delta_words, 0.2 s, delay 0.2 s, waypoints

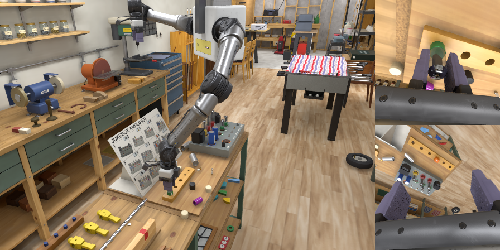R -285 180 1625, 0 100 0, -36 0 93, 94. L -96 730 996, 0 100 0, 28 0 96, 25. Base. Camera 808, -1 41 91, 100 2 0

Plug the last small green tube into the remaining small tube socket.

R right 0 L up 10 tipaway 0 close 25 B501500500
